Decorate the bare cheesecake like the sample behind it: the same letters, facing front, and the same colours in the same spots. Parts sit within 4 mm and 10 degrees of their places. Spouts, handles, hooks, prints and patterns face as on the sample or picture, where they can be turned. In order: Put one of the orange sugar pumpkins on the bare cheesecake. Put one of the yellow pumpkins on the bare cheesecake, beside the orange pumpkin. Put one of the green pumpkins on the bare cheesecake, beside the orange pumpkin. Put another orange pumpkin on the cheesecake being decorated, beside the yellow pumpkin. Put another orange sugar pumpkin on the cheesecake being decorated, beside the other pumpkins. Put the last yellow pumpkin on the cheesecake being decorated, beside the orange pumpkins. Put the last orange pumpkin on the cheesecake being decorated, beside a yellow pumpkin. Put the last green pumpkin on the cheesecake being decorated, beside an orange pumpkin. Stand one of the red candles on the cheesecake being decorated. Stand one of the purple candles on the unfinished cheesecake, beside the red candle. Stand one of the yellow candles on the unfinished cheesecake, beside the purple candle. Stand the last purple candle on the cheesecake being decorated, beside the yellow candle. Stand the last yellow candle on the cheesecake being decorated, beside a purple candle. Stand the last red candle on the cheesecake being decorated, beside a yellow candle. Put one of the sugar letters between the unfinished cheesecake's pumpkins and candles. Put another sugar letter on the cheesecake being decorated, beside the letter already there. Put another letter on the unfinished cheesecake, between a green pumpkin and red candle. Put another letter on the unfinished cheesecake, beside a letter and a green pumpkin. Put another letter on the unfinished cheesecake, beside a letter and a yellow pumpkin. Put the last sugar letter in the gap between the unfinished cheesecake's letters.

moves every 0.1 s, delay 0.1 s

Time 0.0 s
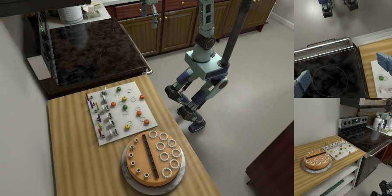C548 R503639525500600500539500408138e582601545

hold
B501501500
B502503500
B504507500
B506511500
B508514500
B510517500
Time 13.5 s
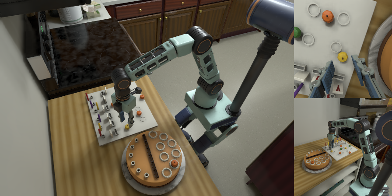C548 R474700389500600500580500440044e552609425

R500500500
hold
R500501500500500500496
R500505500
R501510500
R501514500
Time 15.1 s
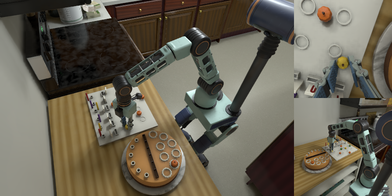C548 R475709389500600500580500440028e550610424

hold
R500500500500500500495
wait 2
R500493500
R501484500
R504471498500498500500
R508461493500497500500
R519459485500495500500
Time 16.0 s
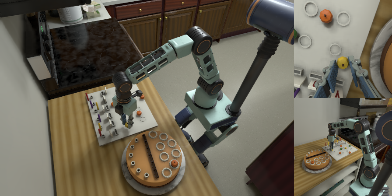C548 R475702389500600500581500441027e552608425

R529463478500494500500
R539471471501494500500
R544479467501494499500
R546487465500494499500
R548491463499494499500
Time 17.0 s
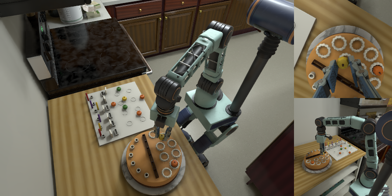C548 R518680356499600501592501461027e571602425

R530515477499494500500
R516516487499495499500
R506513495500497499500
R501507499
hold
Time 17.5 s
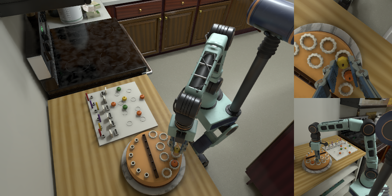C548 R531687346500600500595500469027e572603422

hold
R500505501
R500509500
R500510500
R500508500
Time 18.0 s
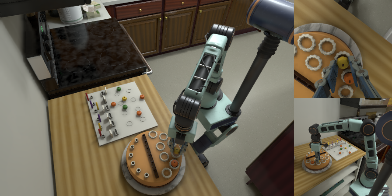C548 R531689346500600500595500470027e572603422

R500506500
R500505500
hold
hold
R500501500500500500510
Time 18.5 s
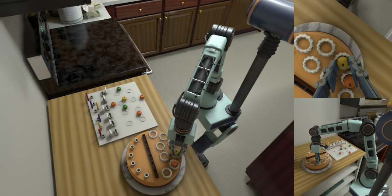C548 R531692346500600500595500470027e572603421

R500501500500500500508
hold
hold
R500499500
R500493500
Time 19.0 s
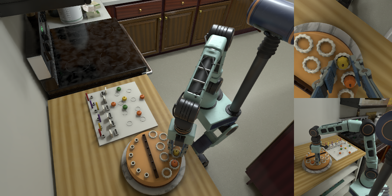C548 R531692346500600500595500470036e572603421

R500486501
R497479504
R492477510500502500508
R481484522500504500500
R472495534500504500500
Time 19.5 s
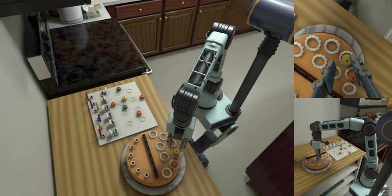C548 R529683349499600500595500468039e573602424

R465502542500505499500
R462505546500505500500
R461507546500505500500
R462506546500505500500
R462506546501505500500
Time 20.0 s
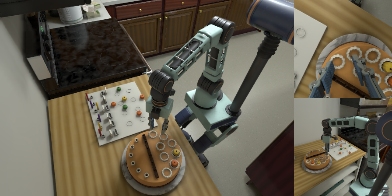C548 R510685372500600499591499459044e573600431

R462506547501505501500
R460507547501505501500
R462507546500505501500
R462507546500505500500
R462506546501505500500
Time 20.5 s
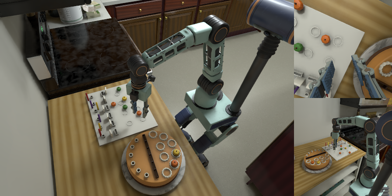C548 R489688398500600499587499451044e568601434

R462508545501504501500
R464511544501504501500
R471517536500505501500
R479521525500505501500
R488519514501504501500
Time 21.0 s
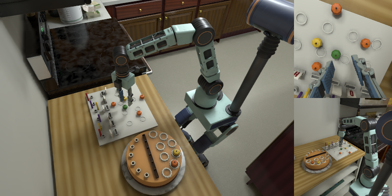C548 R471695420500600499582499443044e556605435

R495514506501503501500
R499508501
hold
R500500499500500500500
hold
R500501500500500500496
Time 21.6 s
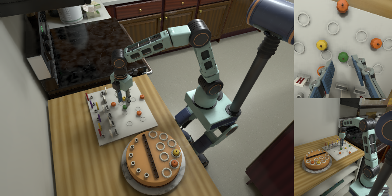C548 R469700423500600500580500441044e553606435

R501505500
R502509500
R501513500
R500515500
R500515500e497502495
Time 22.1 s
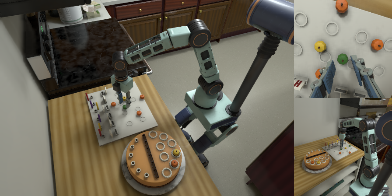C548 R469704423500600500580500441040e552606435

R500510500
R501506500
hold
R500500500
R499499499500500500484
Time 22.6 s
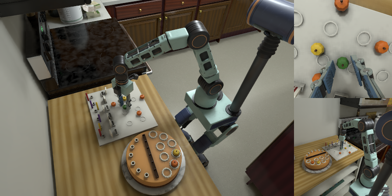C548 R469709423500600500580500441040e551607433

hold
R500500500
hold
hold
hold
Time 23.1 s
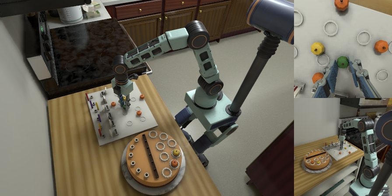C548 R469708423500600500580500441028e551607433

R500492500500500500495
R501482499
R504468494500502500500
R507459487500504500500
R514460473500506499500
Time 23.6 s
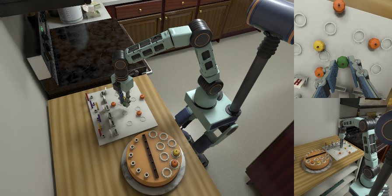C548 R470698421500600500579500439028e554606434

R520467460500507499500
R525477450500508500500
R528484446500508500500
R530490443500508499500
R530494442499508499500
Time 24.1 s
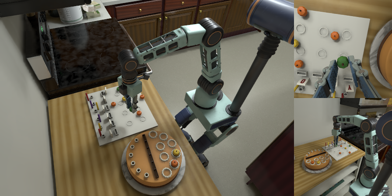C548 R483684397499600500570501428028e562603431

R530498443499508499500
R530499442499508500500
R530498441500508500500
R531498442500508500500
R531499442499508499500
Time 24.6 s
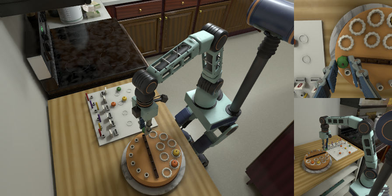C548 R499683365500600501558501419027e565604423

R530498443499508499500
R529498443499508500500
R529499444499508500500
R526503450499508500500
R521508460499508500500
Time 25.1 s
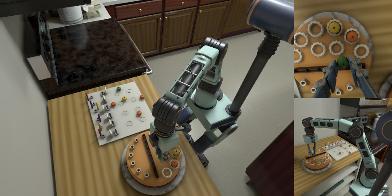C548 R515682334500600500545500411027e564610408

R513512475499506500500
R505512489499504500500
R501508497
hold
hold
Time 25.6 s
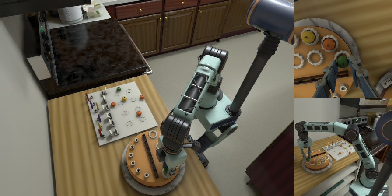C548 R520687324500600500537500407027e563614401

hold
R499504501
R498508501
R498509501
R499508500
R500507500
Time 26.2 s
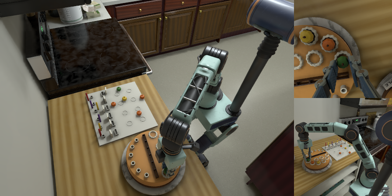C548 R519690324500600499537500407027e563614401

R500506500
hold
hold
R500501500501500499510
R500501500500500499508
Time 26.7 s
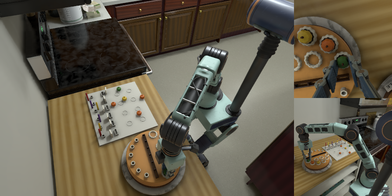C548 R519692324500600499537500407027e563614401

R500501500500500500500
hold
R500496500
R500489500500501500500
R499481504
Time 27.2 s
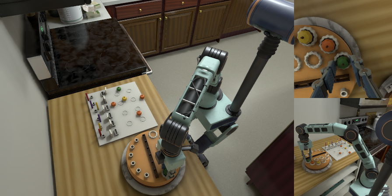C548 R519691324500600500537500407036e563614400

R497477511
R491480525500499500508
R485489542
R481499554
R479503559
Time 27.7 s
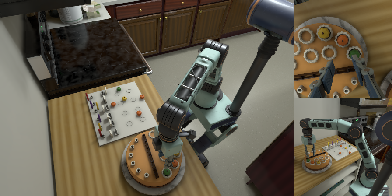C548 R516682335500600500538500407044e564610408

R479505559
R478505560
R478505561501499500500
R479504561
R479505559
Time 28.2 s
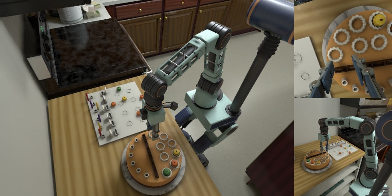C548 R504685368500600499538499408044e569602426

R479505559
R479507559
R479511558
R481518551501499500500
R486525538
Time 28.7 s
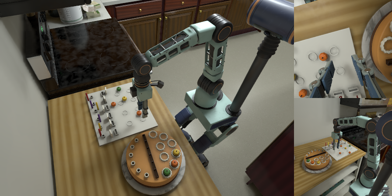C548 R493689400501600499538499408044e571600435

R492527525
R496521511
R499512503
hold
R500500500
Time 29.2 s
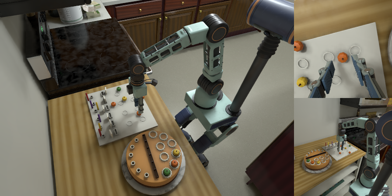C548 R489700412501600500539500408044e568601436

hold
hold
R500505500500500501496
R500510500
R500514500
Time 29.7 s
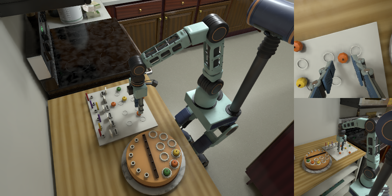C548 R489701412500600500539500408040e568601436

R499516499
R500515500
R500511500
R500505500
hold
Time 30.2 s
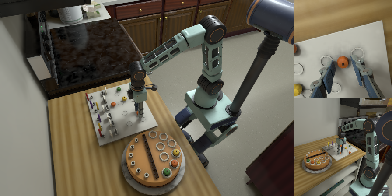C548 R489708412500600500539500408040e566602434

hold
R500500500500500500484
hold
hold
hold
hold
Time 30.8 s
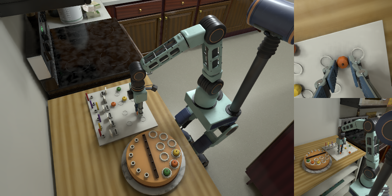C548 R489709412500600500539500408027e566602434

hold
R500500500500500500495
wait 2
R500492500
R501483499500498500500
R504471495500494500500
R509462488500489500500
R518461475500482500500
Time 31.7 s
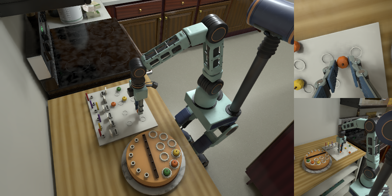C548 R490702411500600500543500410027e568601436

R527468463500478499500
R533477454500477499500
R535485450500476500500
R537490448500476500500
R538492447499476499500
